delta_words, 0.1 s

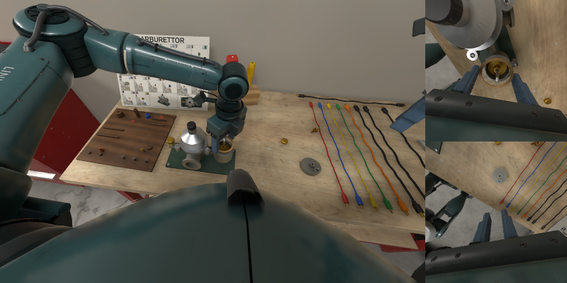R 363 215 211, 0 100 0, 79 0 61, 21. L 35 396 298, -3 100 0, 69 3 72, 66. Base. Head 8 53. Camera 1318, 0 80 60, 100 0 0

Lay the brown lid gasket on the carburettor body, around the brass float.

R right 0 L down 4 away 1 tipright 1 close 2 B500500500
